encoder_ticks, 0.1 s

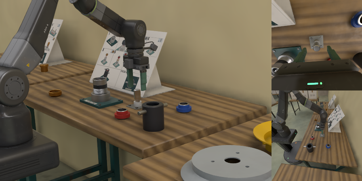R joints -11 45 77 0 59 11, 612 41 86, 0 0 -100, 0 -100 0, 72. Torso joints 417. Base. Camera -432 -1356 523, 58 78 -25, 80 -60 -4
1922,2555,2919,2045,2717,2175,72,417,0,0,2048

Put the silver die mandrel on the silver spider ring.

1921,2573,2931,2045,2687,2176,56,417,0,0,2048
